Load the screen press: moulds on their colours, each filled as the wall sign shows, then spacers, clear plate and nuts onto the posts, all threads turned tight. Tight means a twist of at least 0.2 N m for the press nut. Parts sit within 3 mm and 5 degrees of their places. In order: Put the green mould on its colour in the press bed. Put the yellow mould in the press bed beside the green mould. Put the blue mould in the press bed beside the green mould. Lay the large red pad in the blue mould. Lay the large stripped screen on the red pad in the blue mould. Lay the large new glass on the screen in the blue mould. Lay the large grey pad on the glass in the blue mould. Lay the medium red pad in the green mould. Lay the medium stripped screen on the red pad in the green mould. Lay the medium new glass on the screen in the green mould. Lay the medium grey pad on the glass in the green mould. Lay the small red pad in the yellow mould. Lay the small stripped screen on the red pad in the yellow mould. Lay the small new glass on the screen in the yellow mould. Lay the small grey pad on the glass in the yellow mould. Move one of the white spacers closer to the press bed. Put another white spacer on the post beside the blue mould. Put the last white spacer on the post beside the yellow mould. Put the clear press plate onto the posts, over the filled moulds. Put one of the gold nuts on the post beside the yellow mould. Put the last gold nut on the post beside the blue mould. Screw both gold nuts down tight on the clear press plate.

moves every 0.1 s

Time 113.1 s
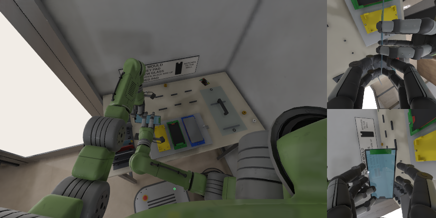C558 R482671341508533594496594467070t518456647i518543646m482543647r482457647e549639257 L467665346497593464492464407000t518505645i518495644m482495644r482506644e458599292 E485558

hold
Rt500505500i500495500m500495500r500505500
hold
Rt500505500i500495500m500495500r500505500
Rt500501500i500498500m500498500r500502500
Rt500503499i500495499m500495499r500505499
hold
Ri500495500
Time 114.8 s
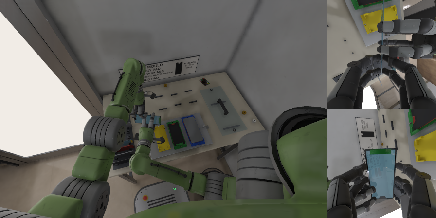C558 R482671341508532594496595468063t518460647i518539647m482540646r482461646e549639257 L467665346497593464492464407001t518509645i518492645m482492645r482508645e458599292 E485558

L500497499t500504500i500495500m500495500r500504500
L500493501t500506501i500492501m500493501r500508500
R502500499499501502500 L498487503501499500500t500506502i500493502m500493502r500508502e499496503
R506502500496502504500 L493482505502498501500t500504501r500505501e497496502
R514505501491505510500 L482487502504497501500t500499500i500501500m500501500r500498500e491501495
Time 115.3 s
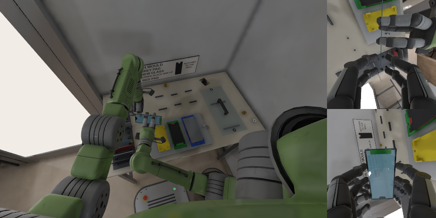C558 R484672341509537593491593464063t518460647i518539647m482540646r482461646e550639257 L465659348497594466494466406015t518516646i518485646m482485646r482516646e458597292 E485558

R523509501484508517500e506497497 L468498496507494501500t500493498i500510497m500510497r500490497e484510483
R529511500479511521500e515496488 L455510490509491502500t500499500i500501500m500501500r500499500
R532512498477513523500e513495485 L448516487511490502500t500502501i500497501m500497501r500502501
R533512496476516522500e507494485 L446521487511490502500i500495502
R533512495476519521500 L448526487511489501500r500502501
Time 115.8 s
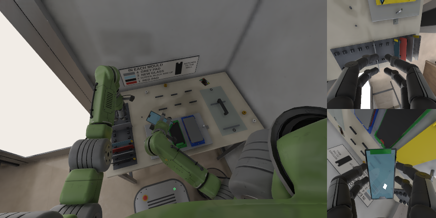C558 R500679341507573568448561440063t518460647i518539647m482540646r482461646e556636251 L441667344499599483510483402013t518514646i518486646m482486646r482514646e448608279 E485558

R531512494475521519500 L452530489511489501500
R530512492475522517500 L458534490511490501500
R528513490475523514500 L470532492510491500500
R527513489475524512500 L483525495507494500500
R524513489475524510500 L492515497504497501500
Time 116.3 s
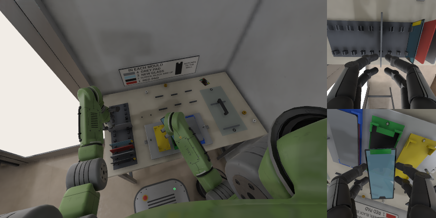C558 R515687335502596527413515453063t518460647i518539647m482540646r482461646e550635250 L424682340500600499526499403013t518515646i518485647m482485646r482515646e442623266 E485558

R520513490475523507500
R515515492480519504500 L501501499
R510518495487513502500 L501499500500500500500
R505517497493507500500
R502512498
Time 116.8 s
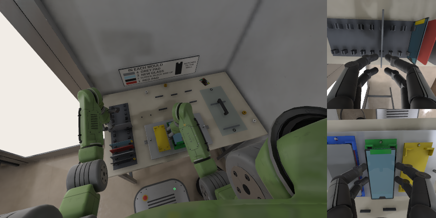C558 R521695331500600500403500475063t518460647i518539647m482540646r482461646e545635258 L424683340500600500526500403013t518515646i518485647m482485646r482515646e442624265 E485558

R501507498
R500503499500500500500
hold
hold
hold
L500502499
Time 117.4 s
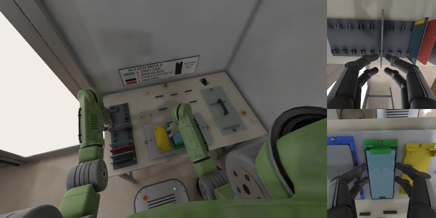C558 R521697331500600500403500475063t518460647i518539647m482540646r482461646e545636258 L424683340500600500526500403013t518515646i518485647m482485646r482515646e442624265 E485558

R500500498 L500505499
R500502498 L500509499
R500503499499501501500 L501511499501501500500t500498500i500503500m500502500r500498500
R500504499 L501512499t500497499i500505498m500505499r500495499
R501504499500500500500 L500511499t500487494i500519491m500518492r500482492
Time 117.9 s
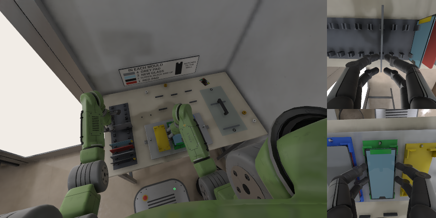C558 R521699331499600499403499475063t518460647i518539647m482540646r482461646e545636258 L424688340500600500525500403006t518512646i518489645m482489646r482511646e442625265 E485558

L500508499t500499500i500502500m500502500r500498500
R500501499 L500505499500500500500t500493497i500511495m500510495r500489495
Lt500488494i500519491m500518491r500481490
Lt500489495i500517492m500516492r500483491
Rt500502500i500496499m500497500r500503500 Lt500487494i500519490m500518491r500480490
Rt500501500i500499500m500499500r500501500 Lt500479488i500531480m500530481r500469480
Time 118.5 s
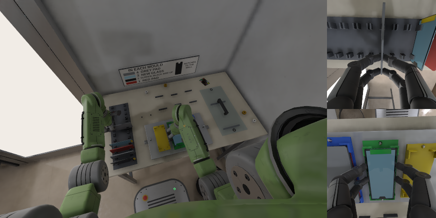C558 R520699331500600499403499475063t518460647i518539647m482540646r482461646e545636258 L424690340500600500525500403000t518508644i518493644m482493644r482508644e442626265 E485558

Rt500499500i500501500m500501500r500499500 Lt500476485i500535476m500534477r500465476
Rt500499500i500502500m500501500r500499500 Li500535475m500534476r500465475
Rt500498500i500502500m500502500r500498500 Lt500476485m500533477
Rt500497500i500503500m500503500r500497500
Rt500496500i500504500m500504500r500496500
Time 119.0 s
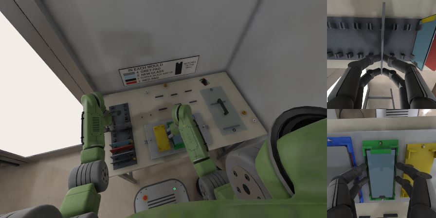C558 R520699331500600499403499475068t518458647i518542647m482542646r482458646e545636258 L424690340500600500525500403000t518507644i518494643m482494643r482507644e442626265 E485558

hold
hold
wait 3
R500496500 L500498499
R499491500501499500500 L500494499
R496484501506494499500 L500485499
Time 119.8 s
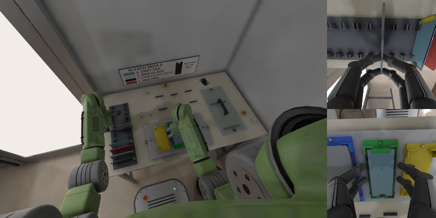C558 R520698331500600500403499475073t518455647i518545647m482545646r482456646e545636258 L424689340500600500525500403000t518507644i518494643m482494643r482507644e442626265 E485558

R493479502512487498500i500501500m500501500r500499500 L501475499
R487476503520480495500 L503465503498502500500
R482476504525475493500 L506460509496503500500
R476477505527473490500e511501485 L515464520494506500500e501470533
R473478505527473487500e521497488 L526474528491508500500e501481523
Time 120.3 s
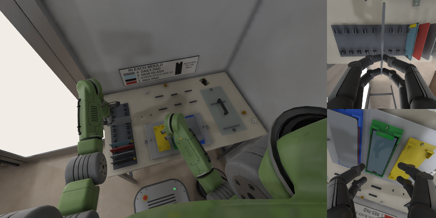C558 R513686335504593535420524445074t518455647i518545647m482545646r482455646e552636249 L427673345500600495521495402000t518507644i518494643m482494643r482507644e442617273 E485558

R469479505527474484500e513497494 L539483528489510500500e511470544
R467480503527476482500 L548490521488510500500e517469541
R463480500527478480500e508503505 L553492509489510499500e521473530
R462482496526480478500e499503517 L554494496490510498500e512490513
R461483494525483476500 L552492487490509498500
